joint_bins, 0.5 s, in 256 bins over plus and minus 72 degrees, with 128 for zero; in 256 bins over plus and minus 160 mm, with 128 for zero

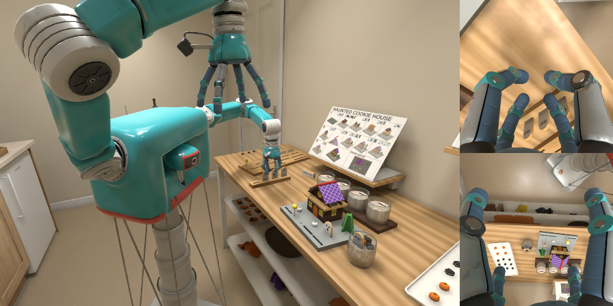R joints 131 61 -81 87 -48 111 151, 372 -194 531, 0 0 -100, 0 100 0, 126, tips 0 -73 123, 72 0 123, 0 72 123, -72 0 123. L joints 47 86 -54 128 -95 80 -84, 346 364 131, 1 0 -100, -73 -68 -1, 29, tips 0 21 123, 21 0 123, 0 -21 123, -21 0 123. Torso joints 464. Base. Camera 549 -662 598, -35 88 -33, 93 35 -5

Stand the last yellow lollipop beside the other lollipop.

128 128 128 128 128 128 128 255 128 128 128 128 128 128 128 128 128 128 128 128 104 174 124 136 140 91 101 59 128 128 128 128 128 128 128 128 128 128 128 128 128 128 128 128
